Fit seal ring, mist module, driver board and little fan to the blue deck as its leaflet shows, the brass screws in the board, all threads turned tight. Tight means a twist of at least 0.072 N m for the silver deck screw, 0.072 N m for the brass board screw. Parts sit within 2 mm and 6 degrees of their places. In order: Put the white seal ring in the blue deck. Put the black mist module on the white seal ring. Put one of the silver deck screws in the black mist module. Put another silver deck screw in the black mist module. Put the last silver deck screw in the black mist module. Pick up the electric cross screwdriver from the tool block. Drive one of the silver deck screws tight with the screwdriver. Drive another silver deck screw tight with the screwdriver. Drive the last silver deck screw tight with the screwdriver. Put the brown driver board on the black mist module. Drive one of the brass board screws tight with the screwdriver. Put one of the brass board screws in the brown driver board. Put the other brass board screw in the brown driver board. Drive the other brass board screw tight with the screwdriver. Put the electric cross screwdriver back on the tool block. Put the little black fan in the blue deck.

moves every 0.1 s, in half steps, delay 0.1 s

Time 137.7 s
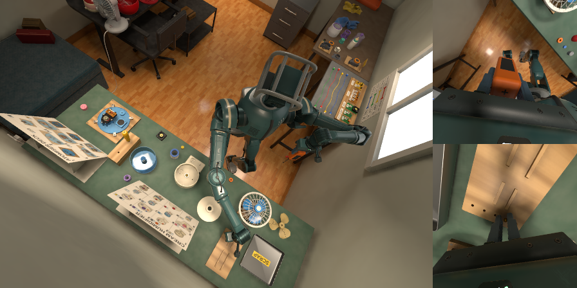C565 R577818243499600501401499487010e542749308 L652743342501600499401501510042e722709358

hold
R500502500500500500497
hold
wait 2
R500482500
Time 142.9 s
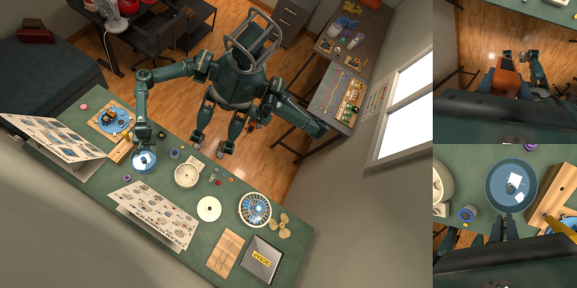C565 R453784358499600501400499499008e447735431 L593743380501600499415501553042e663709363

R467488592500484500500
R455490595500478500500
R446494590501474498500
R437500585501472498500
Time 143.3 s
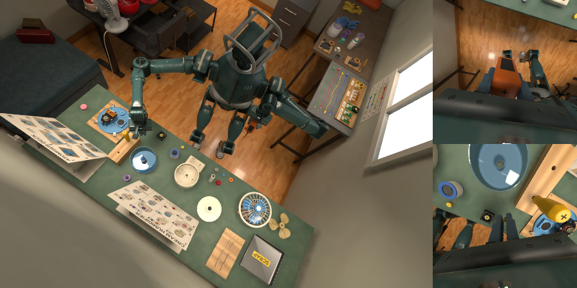C565 R445782377499600500401499485008e441734450 L593743380501600499415501553042e663709363

R429504579501472498500
R423508574500472500500
R416510569500470500500
R413512563500470500500
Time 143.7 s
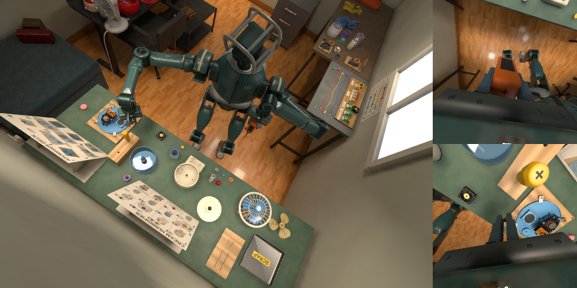C565 R430783393500600500406500465008e440733467 L593743380501600499415501553042e663709363

R410516561500472500500
R410520558502476501500
R411526554502478501500
R417532549499480502500
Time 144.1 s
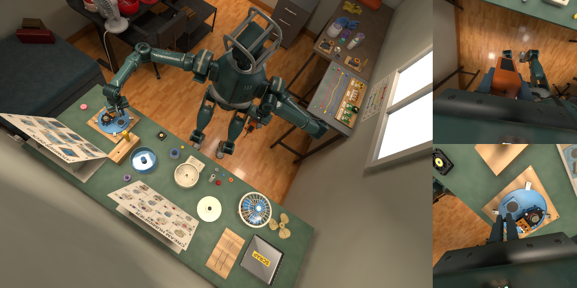C565 R410787405501600501415501447008e441733474 L593743380501600498415501553042e663709363

R426538541499484502500
R450540527502490501500
R477540512
R495524503
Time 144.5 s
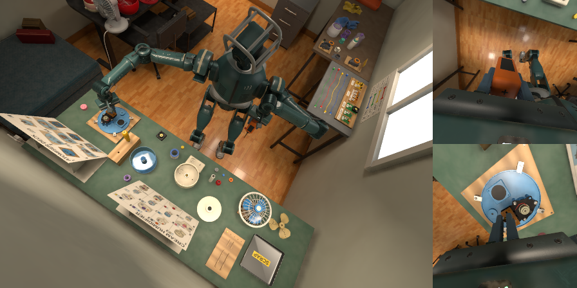C565 R397795413501600501421501439008e441734474 L593743380501600498415501553042e663709363

R499508502499500502500
hold
R500500500
hold
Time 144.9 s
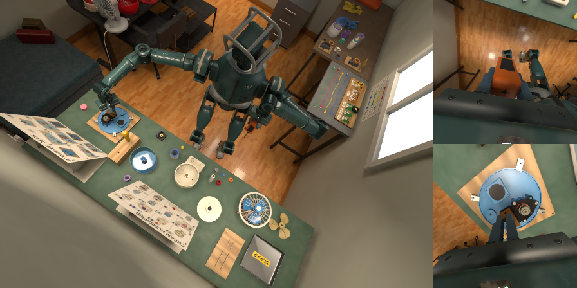C565 R397797413500600500421500439008e441734474 L593743380501600498415501553042e663709363

hold
R501500498
hold
hold
R501498498
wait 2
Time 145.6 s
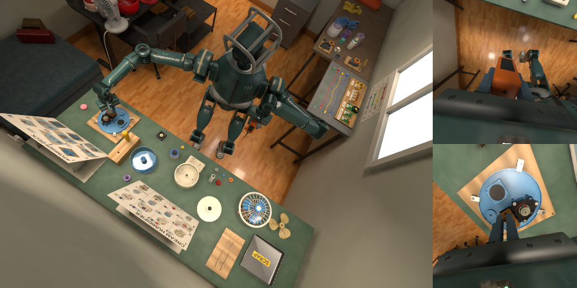C565 R397797413500600500421500439008e441734474 L593743380501600498415501553042e663709363

R499514502
R497528503503500500500
R497530503
R497522500
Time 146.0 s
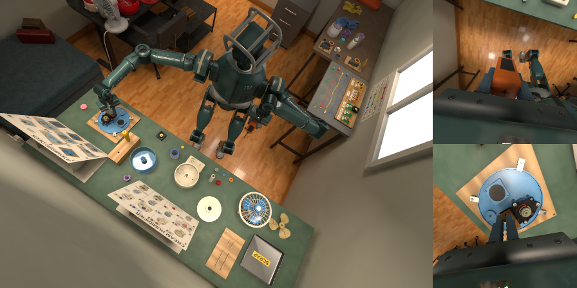C565 R397799413500600501421501439008e441735473 L593743380501600498415501553042e663709363

R500516500
R500512500
R500510500
R500510500
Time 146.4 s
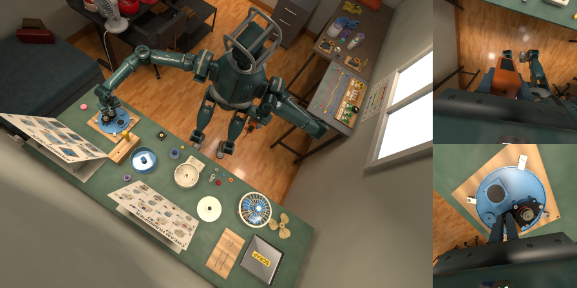C565 R397803413500600502421501439008e441736473 L593743380501600498415501553042e663709363

hold
R500502500
hold
hold
R500502500500500500505
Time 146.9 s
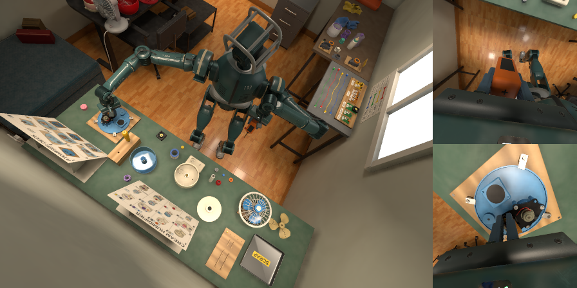C565 R397804413500600502421501439008e441736472 L593743380501600498415501553042e663709363

hold
hold
hold
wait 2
R500478500
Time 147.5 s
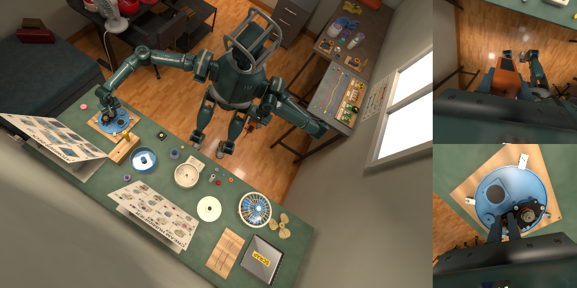C565 R397805413500600502421501439013e441736472 L593743380501600498415501553042e663709363

R505456497
R521442484500504500500
R542440467500508500500
R563446453500512500500
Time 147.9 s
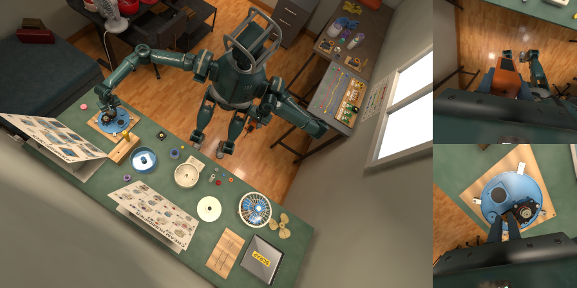C565 R400795411500600501420501441013e441735473 L593743380501600498415501553042e663709363

R578452445498516499500
R585464442498518499500e495492483
R588470442498520499500e496494476
R589476441500522497500e496496466
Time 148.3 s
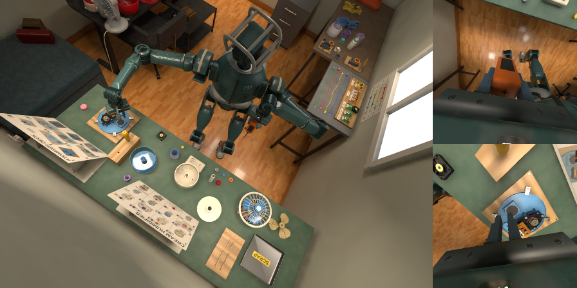C565 R416786399500600501413500451013e441733472 L593743380501600498415501553042e663709363

R590482436501522498500
R586488431500522500500
R582494427498520499500
R576500422498520499500
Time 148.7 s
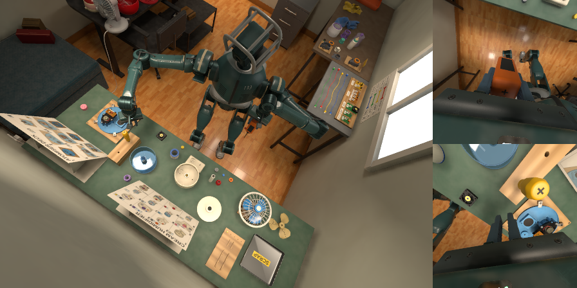C565 R435782386500600501406500465013e440733463 L593743380501600498415501553042e663709363

R569504417500518500500
R559510414500514500500e516502410
R547514412500512500500e521500417
R532514428498508499500
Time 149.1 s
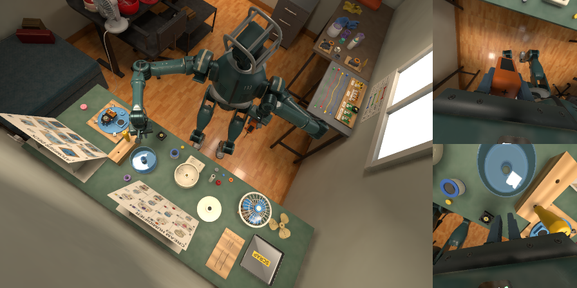C565 R449783368500600501403500477013e442734446 L593743380501600498415501553042e663709363

R519512448498504499500
R507506472
R502502491
hold
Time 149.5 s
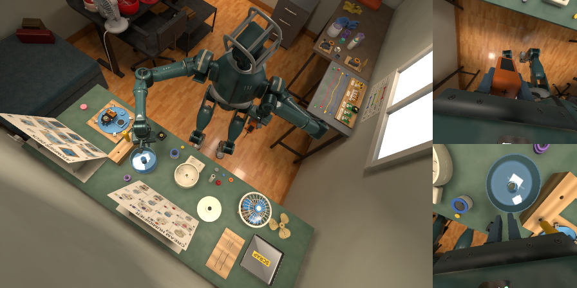C565 R453786358500600500402500480013e446735434 L593743380501600498415501553042e663709363

hold
hold
hold
B503501504
B510504514
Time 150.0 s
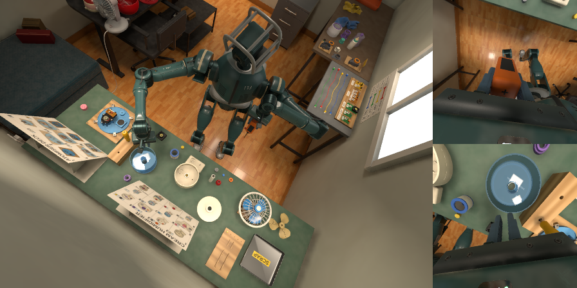C565 R453785358500600500402500480013e446735434 L593743380501600498415501553042e663709363

B520509529
B530514544
B538519556
B545522566
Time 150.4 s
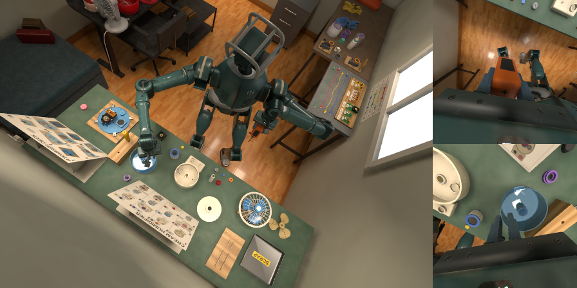C565 R464785337500600500405500470013e449735416 L602743372501600498410502545042e671709362

B548523571
B549524573
B548524572
B544522566
